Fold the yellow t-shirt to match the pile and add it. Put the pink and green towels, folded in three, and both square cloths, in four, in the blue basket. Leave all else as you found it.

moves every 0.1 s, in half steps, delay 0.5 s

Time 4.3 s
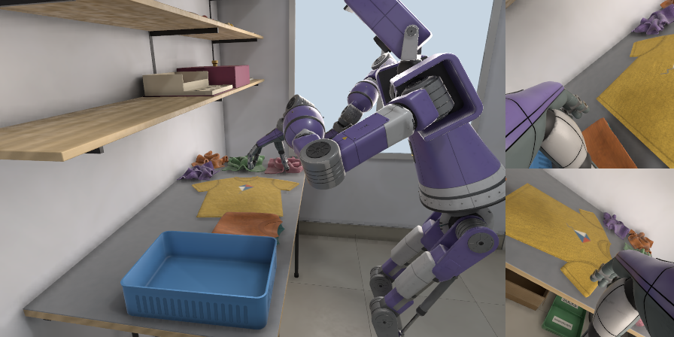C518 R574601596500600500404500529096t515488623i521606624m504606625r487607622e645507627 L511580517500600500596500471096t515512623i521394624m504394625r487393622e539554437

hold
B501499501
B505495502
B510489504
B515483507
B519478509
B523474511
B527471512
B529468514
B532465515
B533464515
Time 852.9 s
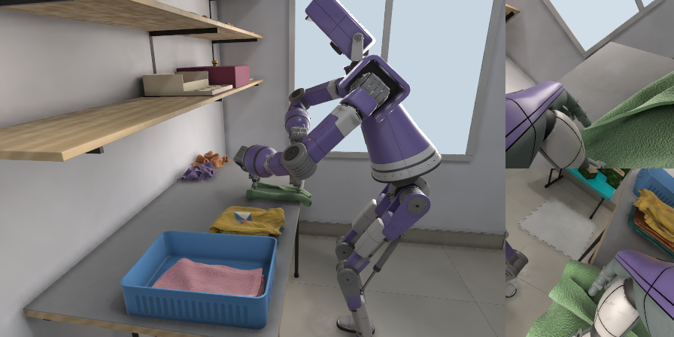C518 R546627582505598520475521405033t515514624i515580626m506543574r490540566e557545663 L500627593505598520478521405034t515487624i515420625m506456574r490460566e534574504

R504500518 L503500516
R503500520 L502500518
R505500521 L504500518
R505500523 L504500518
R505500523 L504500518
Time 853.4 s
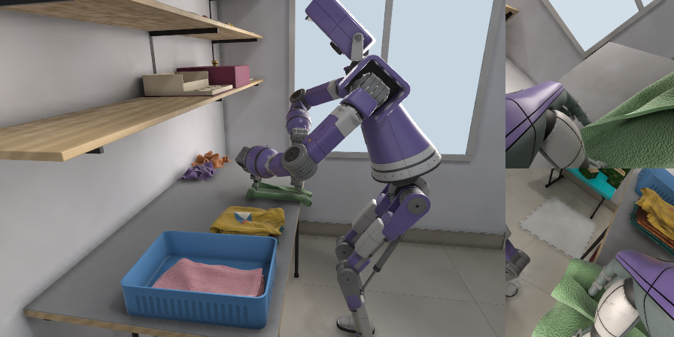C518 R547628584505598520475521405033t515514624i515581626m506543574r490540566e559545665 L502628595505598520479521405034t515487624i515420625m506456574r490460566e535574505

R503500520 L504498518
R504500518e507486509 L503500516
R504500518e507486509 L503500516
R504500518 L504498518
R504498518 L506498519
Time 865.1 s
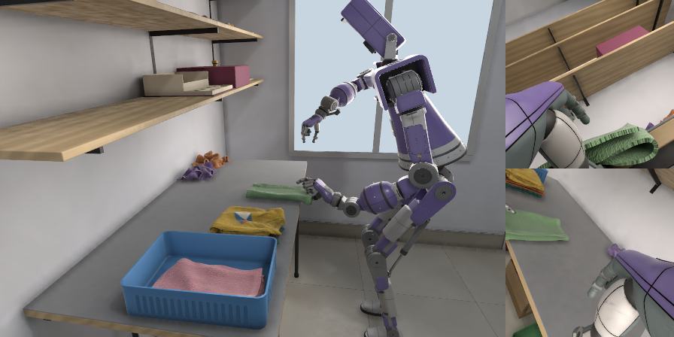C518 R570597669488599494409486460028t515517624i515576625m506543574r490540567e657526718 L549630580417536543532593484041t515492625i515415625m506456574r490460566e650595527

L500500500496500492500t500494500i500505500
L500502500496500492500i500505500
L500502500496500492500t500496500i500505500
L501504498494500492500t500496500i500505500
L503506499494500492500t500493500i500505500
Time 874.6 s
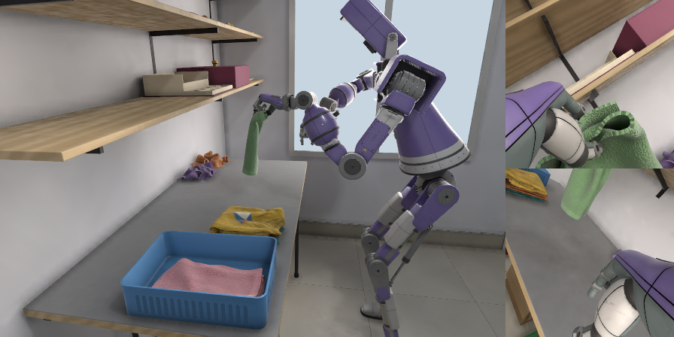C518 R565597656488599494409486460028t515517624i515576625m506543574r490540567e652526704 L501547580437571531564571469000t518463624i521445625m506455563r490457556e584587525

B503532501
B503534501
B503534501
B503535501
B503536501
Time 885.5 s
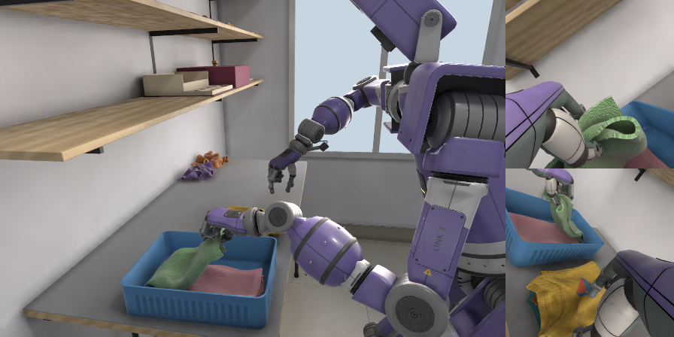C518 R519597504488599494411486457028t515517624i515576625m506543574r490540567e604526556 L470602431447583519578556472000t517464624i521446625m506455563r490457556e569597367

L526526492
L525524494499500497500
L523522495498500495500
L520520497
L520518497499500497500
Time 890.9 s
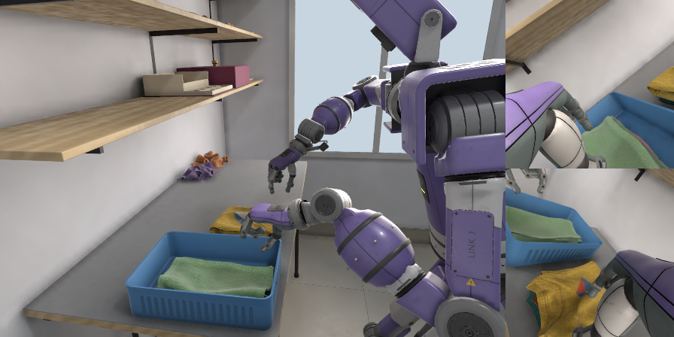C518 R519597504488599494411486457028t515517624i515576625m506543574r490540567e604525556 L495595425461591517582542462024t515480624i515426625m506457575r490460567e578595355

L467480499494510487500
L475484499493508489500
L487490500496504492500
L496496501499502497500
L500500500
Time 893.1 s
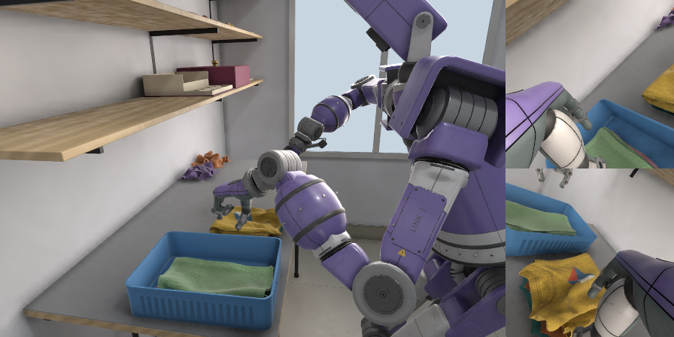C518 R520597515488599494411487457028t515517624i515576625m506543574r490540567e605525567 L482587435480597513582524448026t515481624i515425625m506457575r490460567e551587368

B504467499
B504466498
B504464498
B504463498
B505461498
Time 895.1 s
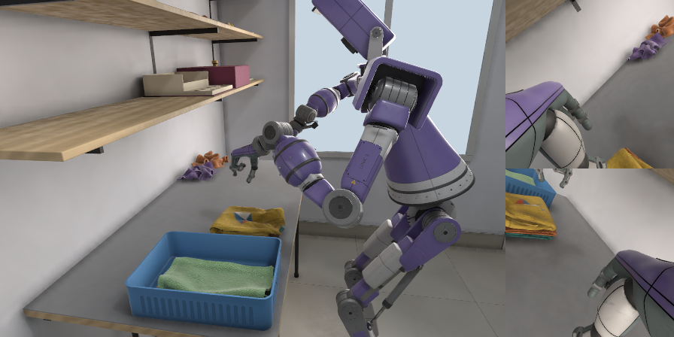C518 R528597595488599494409486460028t515517624i515576625m506543574r490540567e614525645 L488587516480597513581524446026t515481624i515425625m506457575r490460567e555587447

B504470499
B503472499
B503475499
B503476498
B503479499
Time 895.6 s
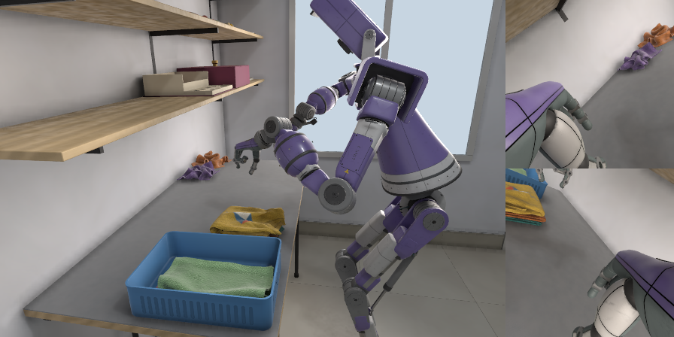C518 R530597615488599494409486461028t515517624i515576625m506543574r490540567e617525663 L489587536480597513580524445026t515481624i515425625m506457575r490460567e556587466

B502481499
B502483499
B502486499
B501489499
B501492500
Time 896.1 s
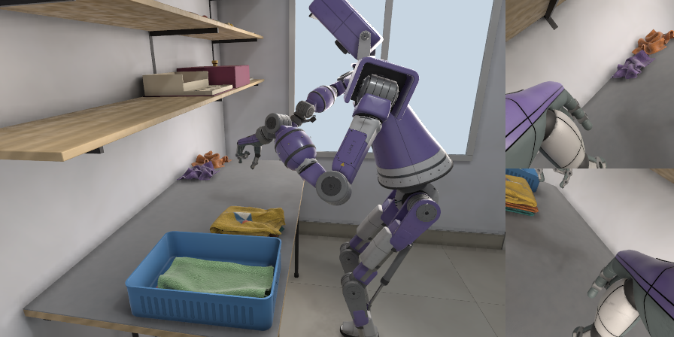C518 R532597629488599494409486461028t515517624i515576625m506543574r490540567e619525677 L491587550480597513580524445026t515481624i515425625m506457575r490460567e557587480

B501495500
B501497500
B501497500
B503494499
B507488499
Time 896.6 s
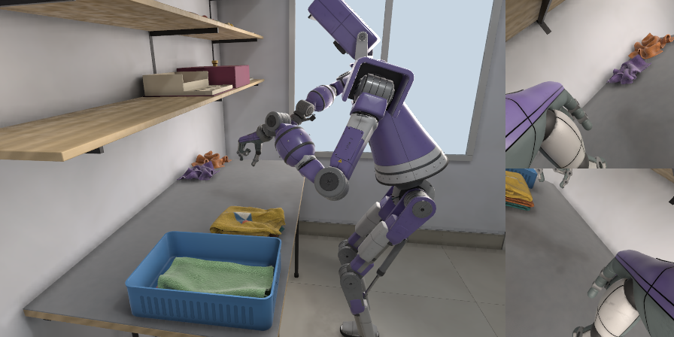C518 R533597636488599494409486461028t515517624i515576625m506543574r490540567e620525684 L491587557480597513580524445026t515481624i515425625m506457575r490460567e557587487

B511481499
B515475498
B517470498
B519467498
B520466498
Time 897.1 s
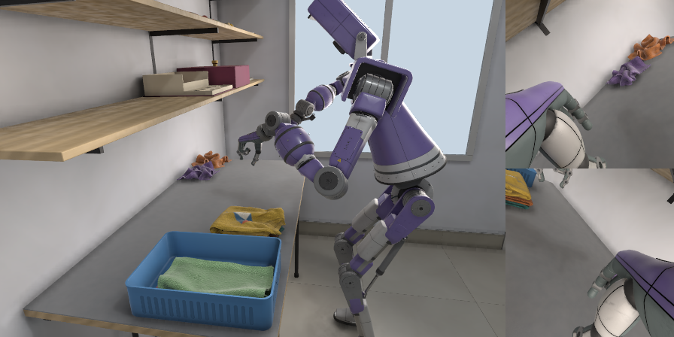C518 R532597639488599495409486461028t515517624i515576625m506543574r490540567e620525687 L491587560480597514580524444026t515481624i515425625m506457575r490460567e556587490

B521465497
B520465497
B520466497
B518469498
B516474498
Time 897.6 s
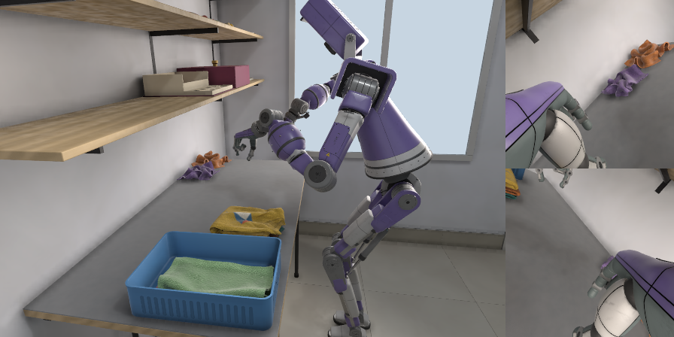C518 R527597657488599495408486462028t515517624i515576625m506543574r490540567e615525705 L485587579480597514579524444026t515481624i515425625m506457575r490460567e551587508

B513478499
B510483499
B506490499
hold
hold
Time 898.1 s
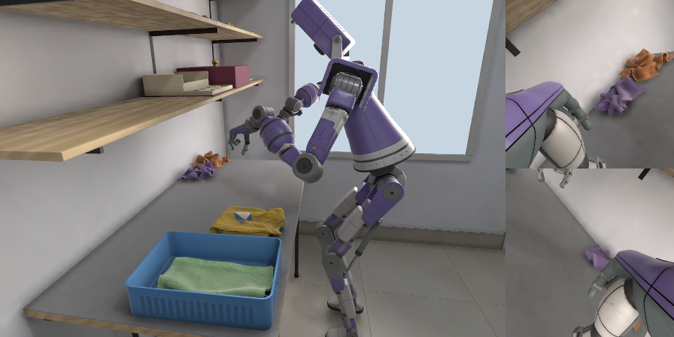C518 R522597678488599495408486463028t515517624i515576625m506543574r490540567e610525724 L479587600481597513579524443026t515481624i515425625m506457575r490460567e544587528

hold
hold
hold
hold
hold
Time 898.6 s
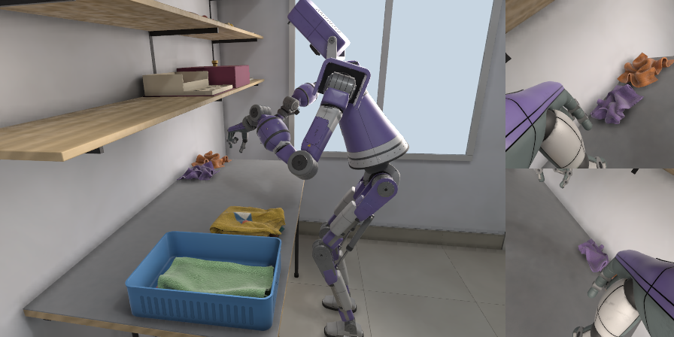C518 R521597683488599495408486463028t515517624i515576625m506543574r490540567e609525729 L478587605481597514579524443026t515481624i515425625m506457575r490460567e542587534

R481504493500502500500 L494508506
R460508486500506500500t500501500r500500499 L485516512499502497500
R451510482501508498500 L480520514497502497500
R453508483501508498500i500499500 L482520515497502497500
R455508484500508500500 L484518515497502497500
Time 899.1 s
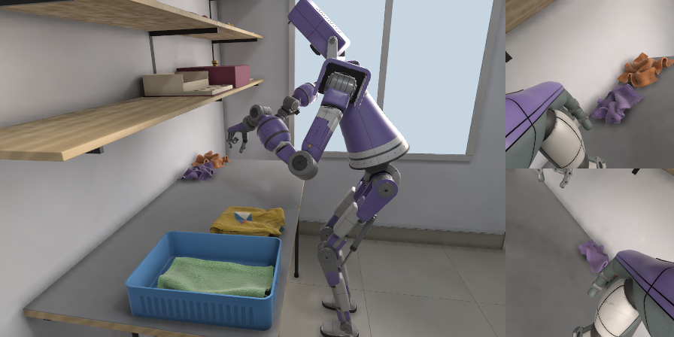C518 R521597683488599495408486463028t515517624i515576625m506543574r490540567e609525729 L478587605481597514579524443026t515481624i515425625m506457575r490460567e542587534

R455508484500506500500 L485518514
R453508483500506500500 L483518513499500497500
R451508482502508501500 L481520512498502495500
R455508484502508501500 L482518515
R455508484501506498500 L482520515499502497500
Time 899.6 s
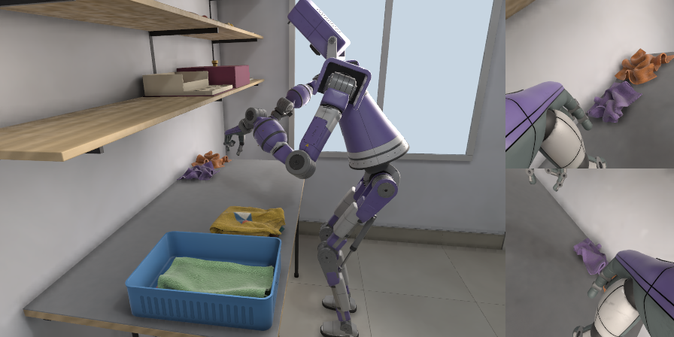C518 R509599679488599496406487469027t515518624i515576625m506543574r490540566e595528729 L474592609483598512578520441026t515481624i515425625m506457575r490460567e540587537

R455508484501506498500t500504500i500495500e450504486 L483518513497500497500
R453508483500508500500t500501500i500499500e450504484 L483518513497500497500
R452510481500508500500 L483520513497502497500
R454510481500508500500 L483520513
R455508484500506500500 L484520515499502497500
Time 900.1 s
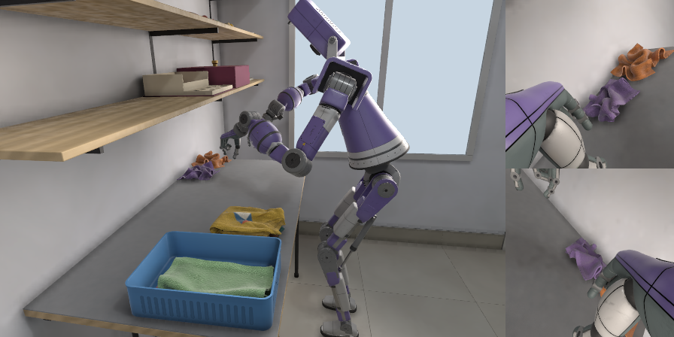C518 R497602674489599497404489475027t515518624i515576625m506543574r490540566e581531726 L469597612487599510578517440026t515481624i515425625m506457575r490460567e537586541

R455508484502506501500 L484518515499502497500t500499500i500501500
R455508484502508501500 L482518515497502497500
R457508485500508500500 L483518511
R472504490 L491510507
R491502497 L497504503500500500500
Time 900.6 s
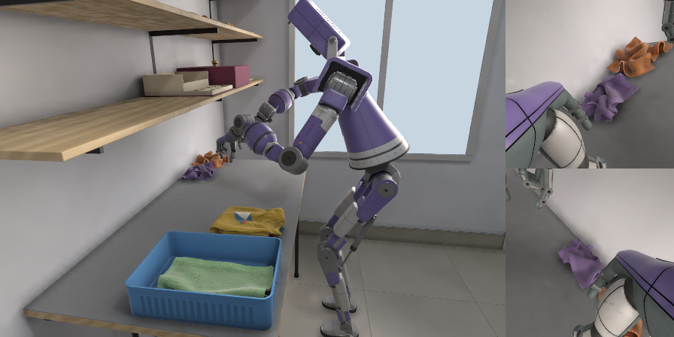C518 R484604669490599497402489481025t515519624i515574625m506543574r490540566e568534721 L464602616490599508578513438026t515481624i515425625m506457575r490460567e534585545

L500500500
hold
hold
hold
R485508499501506498500t500501500
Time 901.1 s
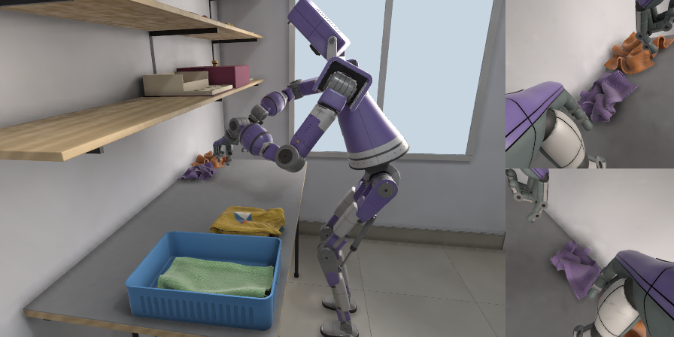C518 R476606666490599498402490486025t515519624i515575625m506543574r490540566e560536716 L461606618492599506577511438024t515481624i515426625m506457575r490460567e532584548

R468516499501514498500
R456522497501516498500
R452524498501516498500i500499500e460512464
R446528498501516498500e455512459
R443528499501516498500
R446530498501516498500
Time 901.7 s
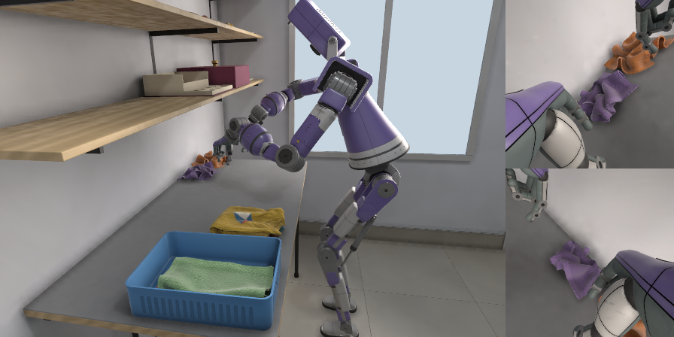C518 R474607666490600499401490489025t515519624i515575625m506543574r490540566e557537714 L461606618492599506577511438024t515481624i515426625m506457575r490460567e532584548

R446526498501518498500
R450530497501518498500
R456530499501516498500
R464528500500516500500
R475526499500516500500
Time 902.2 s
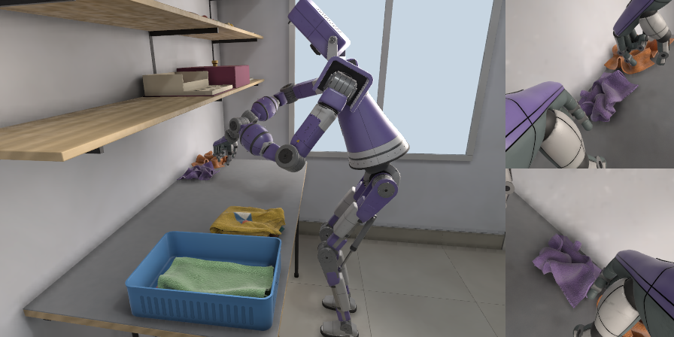C518 R460614666493600500400493504024t515520624i515574625m506543574r490540566e546542703 L461606618492599506577510438024t515481624i515426625m506457575r490460567e532584548

R483524500500510500500
R487524500500506500500
R491524501
R493522502502502501500
R496522501502502501500
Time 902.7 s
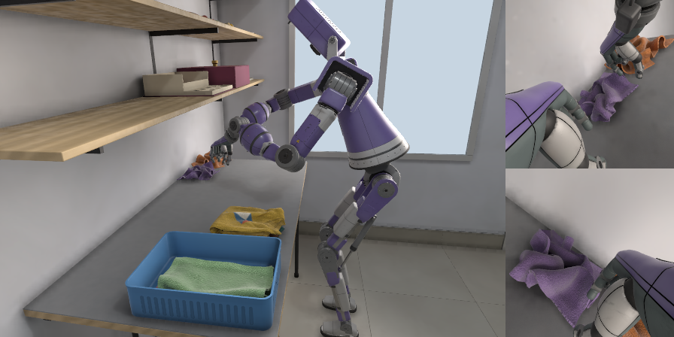C518 R448622665495600501402495520024t515520624i515574625m506543574r490540566e538547689 L461606618492599506577511438024t515481624i515426625m506457575r490460567e532584548

R498522499500504500500
R498518499
R498516499
R500516500
R500512500
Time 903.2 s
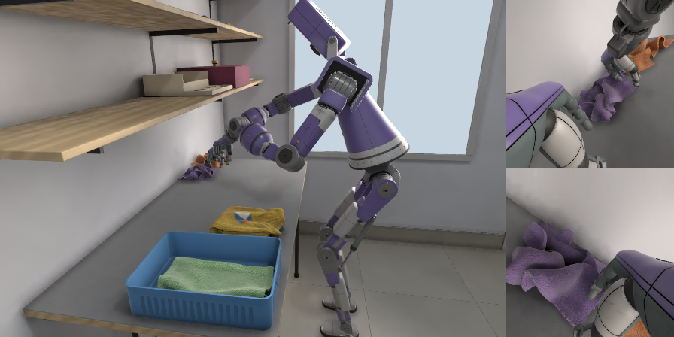C518 R446628666495600502403495524024t515520624i515574625m506543574r490540566e536551683 L461606618492599506577511438024t515481624i515426625m506457575r490460567e532584548

hold
Rt500502500i499498500
R499506502t500504500i500496500
R497506501t501512498i501488498m500500498r500500498
R495506502t502520496i503481496m500500497r500500497
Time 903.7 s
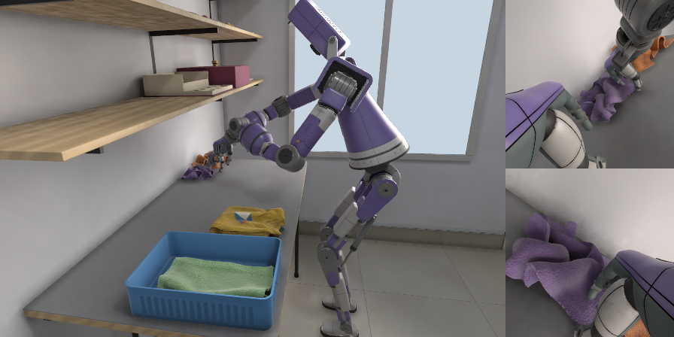C518 R445632666495600502403495526024t515520624i515574625m506543574r490540566e536554680 L461606618492599506577511438024t515481624i515426625m506457575r490460567e532584548

R495506502t502522495i502481495m500500497r500500497
R495502502t501515496i501486496m500500497r500500497
R496500501t500510498i501490497m500500497r500500497
R495500502t500508498i501491497m500500497
Rt500509498i501490497m500500497r500501497
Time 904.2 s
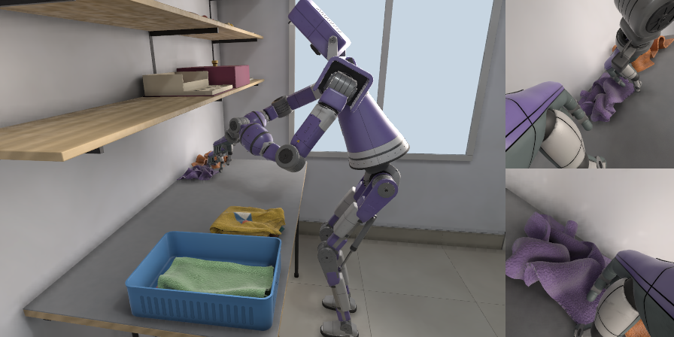C518 R445633666495600501403495526010t515528623i516564624m506543572r490540564e536554679 L461606618492599506577511438024t515481624i515426625m506457575r490460567e532584548

R495502502t500510497i502489496m500500497
R493502502t500511497i502488496m500500497r500501497
Rt500512496m500500497r500501498
R496502501i502487495m500501498r500501498
R495502502t501513496m500501498r500501499
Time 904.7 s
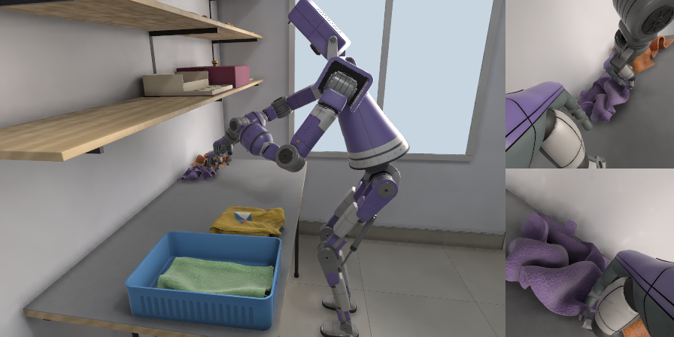C518 R444633666495600501403495526000t516538621i516556623m506544567r490540560e535554678 L461606618492599506577511438024t515481624i515426625m506457575r490460567e532584548

R493502502r500501499
Rm500501499
Rt501513495i503486494
hold
hold
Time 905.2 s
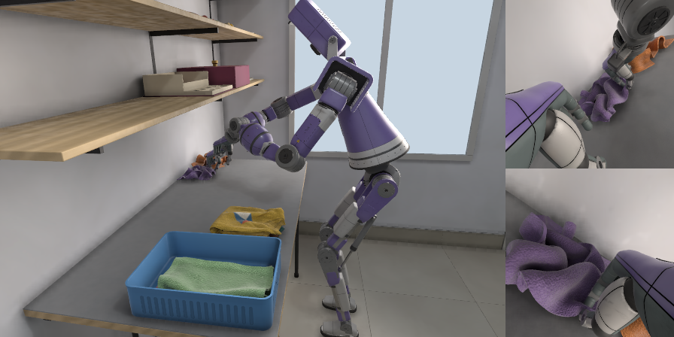C518 R442633666495600502403495526000t516538622i516556623m507544563r490542556e535554676 L461606618492599506577511438024t515481624i515426625m506457575r490460567e532584548

hold
hold
Ri501485494
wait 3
R504494499 L504500495
R509486499501498503500e504484531 L508500490500502500500
R511478500501498504500 L510500489500504500500
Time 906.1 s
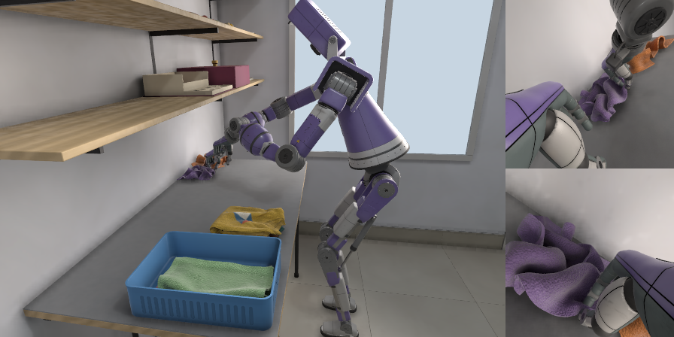C518 R442633666495600501403495526000t516539622i516556624m507545562r490543556e534554675 L461606618492599506577511438024t515481624i515426625m506457575r490460567e532584548

R511474498501498504500t501514495 L510498489
R514470497 L509500486500502500500
R517470495501498503500 L509500486500502500500
R519468494501496503500 L508500488500504500500
R524468494501496504500 L508500488
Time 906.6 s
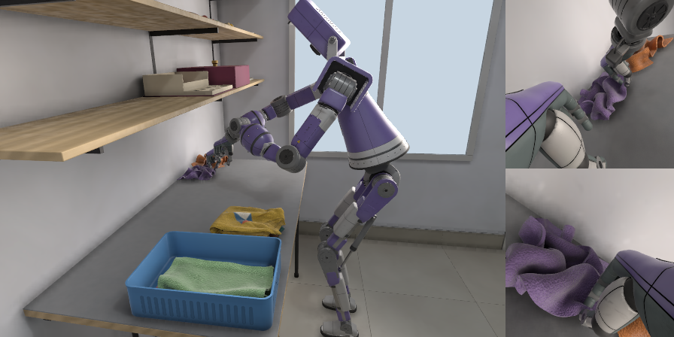C518 R443630666493600502403493525000t516539622i516556624m507545562r490543556e535552680 L463606617492599507576511436024t515481624i515426625m506457575r490460567e533585547

R530464494501496504500i503484494 L508500488501502498500
R534462493501496504500 L510500489501504498500
R539460491501494504500e522476544 L510502489
R542462490t501515495 L508502488500502500500
R546464491499496502500 L509500486500502500500
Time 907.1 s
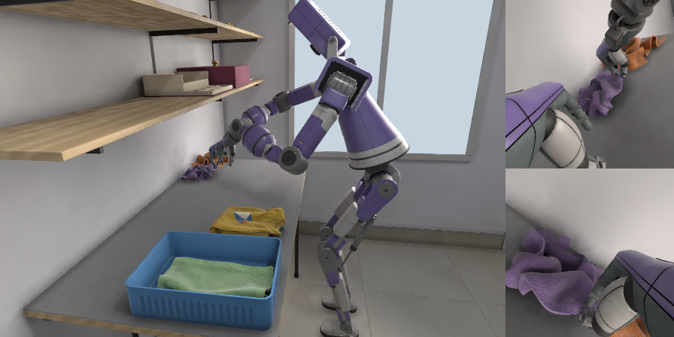C518 R448622665490599503403489522000t516539622i516556624m507545562r490543556e539548690 L465606613492599507575511435024t515481624i515426625m506457575r490460567e535585543

R546468491501494504500i502484493 L509498486500504500500
R546474491501494504500i502483493 L508500488
R546480489501496504500t501515494 L508500488500502500500
R548488490501496503500 L510500489498504499500
R552492491500494500500e525492524 L510500489
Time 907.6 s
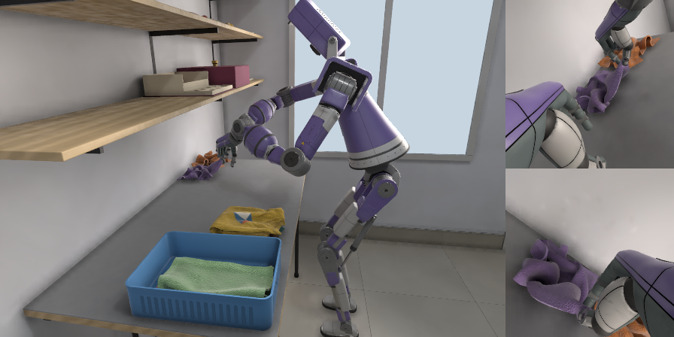C518 R458611663486599503403486519000t517539623i517556625m507545562r490543556e545543702 L468606610492599507573511433024t515481624i515426625m506457575r490460567e536585539

R555494490500494500500e527492525 L508500488500502500500
R559494489499494502500e530496523 L509500486500502500500
R561498490499494502500 L509502486500504500500
R560496492500494500500 L508500488
R557498490500494500500 L510500489500502500500
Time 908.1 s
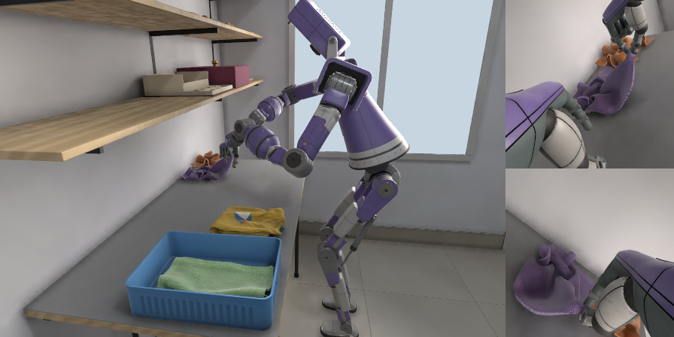C518 R471607660482598503403482514000t516539623i516556625m507545562r490543556e553541709 L470606607493600507571510431024t515481624i515426625m506457575r490460567e538585535

R552496491499494502500 L511500487500504500500
R543498492499494502500 L509500486
R534498495502494501500e515496512 L508500490500502500500
R518500496e506494506 L505500493
R507500498
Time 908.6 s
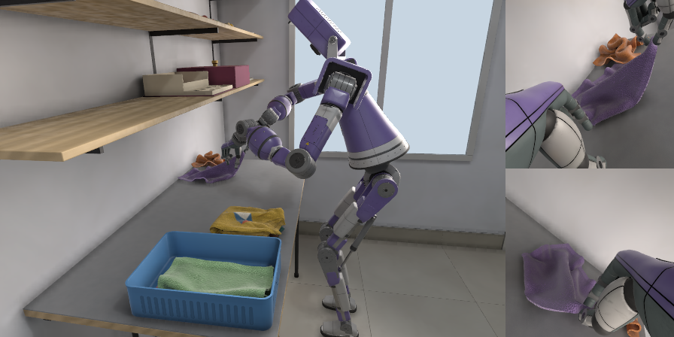C518 R486605658480598502402480508000t516539623i516557625m507545562r490543556e561542715 L473606604493599507570510429024t515481624i515426625m506457575r490460567e540585531

R500500500498500499500
hold
hold
hold
hold
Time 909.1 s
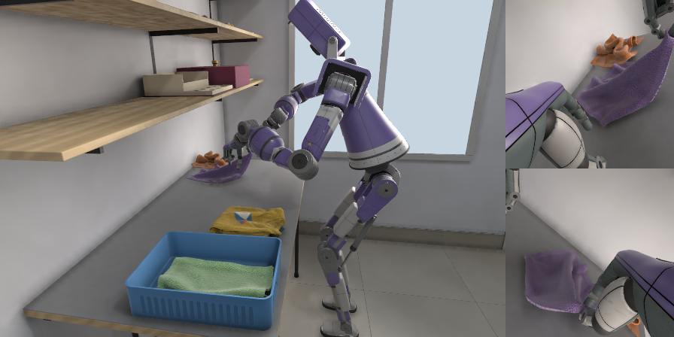C518 R494605656479598502402479505000t517539623i516557625m507545562r490543556e565541718 L474605601493599507568510428024t515481624i515426625m506457575r490460567e542584529

B499501500
B494505501
B488512502
B480519502
B474525503
B469529503
B465532504
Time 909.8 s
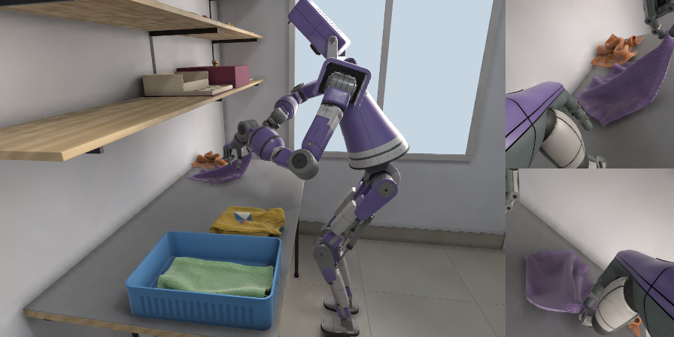C518 R494605656480598501402480505000t517539623i516557625m507545562r490543556e566541717 L475606601493600507568510428024t515481624i515426625m506457575r490460567e542584528

B462534504
B462535505
B463534505
B467531504
B470528503
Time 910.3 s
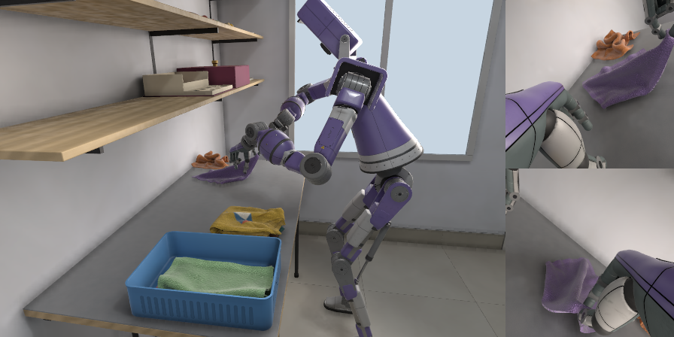C518 R504605638480598501402480504000t517539623i516557625m507545562r490543556e575541700 L485606583493599507569510428024t515480624i515426625m506457575r490460567e554584511

B476523503
R500500500 B483516502
B490509501
hold
hold
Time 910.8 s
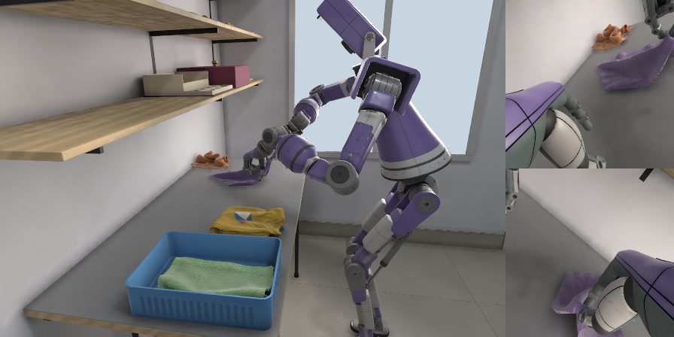C518 R518605615479598500402479502000t517539623i516557625m507545562r490543556e588541678 L500606559493599507570510430024t515481624i515426625m506457575r490460567e569584489

hold
hold
hold
hold
hold
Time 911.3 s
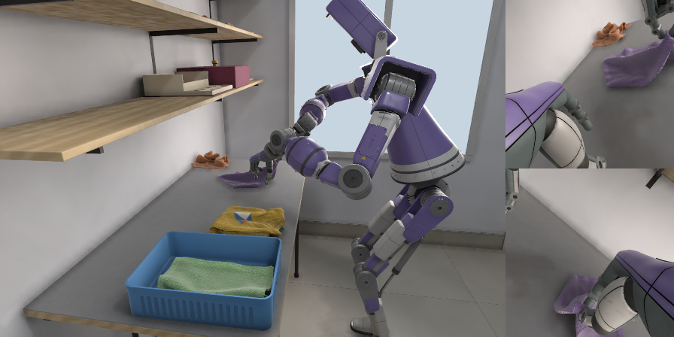C518 R521605609479598500402479502000t517539623i516557625m507545562r490543556e591541672 L504606553493599507571510430024t515481624i515426625m506457575r490460567e573584483

R497484501501500504500 L500498500502506501500t500501500
R497466503499498508500 L501498498506512502500i500499500
R497460503499498510500 L501496498507514505500
R497462503500498511500i503482493 L501496498507514505500t500501500
R497460503500498511500 L501496498508514503500
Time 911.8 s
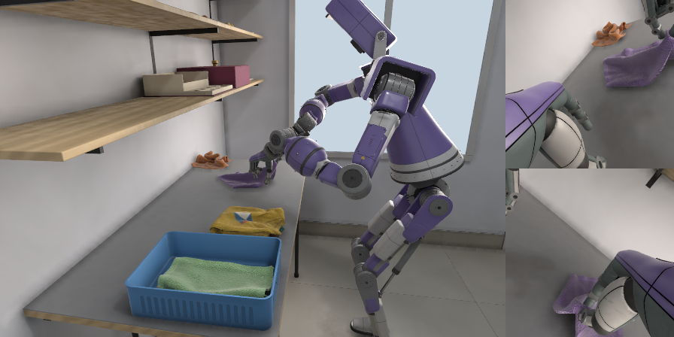C518 R521605609479598500402479502000t517539623i516557625m507545562r490543556e591541673 L504606554493599507571510430024t515481624i515426625m506457575r490460567e573584483

R496460505500498511500 L501496498508514503500t500501500i500499500
R497460503500500511500t500516494e507482509 L501496498507516505500
R497460503499500510500 L501498498507514505500t500501500
R495460502499498508500 L500498500508514503500
R496462505501498509500t501516494 L500496500508514503500t500501500
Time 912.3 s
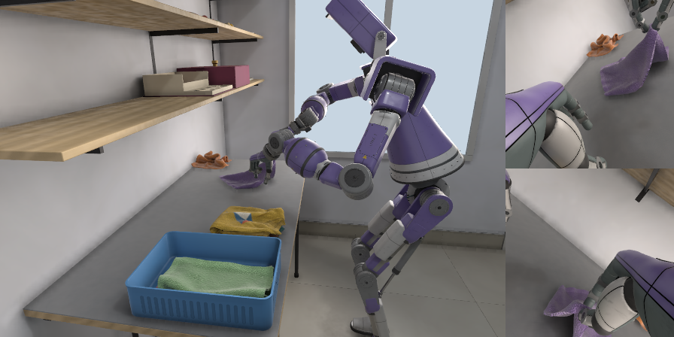C518 R520595610471596500404471500000t517539623i516556625m507545562r490543556e594539675 L504605553491599514561516423026t515482624i515425625m506457575r490460567e574583480

R497460503500498511500i504481492 L499496497508514503500
R497460503500498511500 L501496498508514503500t500501500i499499500
R495460502500498511500i502481492 L501496498505514504500
R495460502500498511500 L501496498505514504500t500501500i500499500
R497462503499498510500 L500496500508514503500
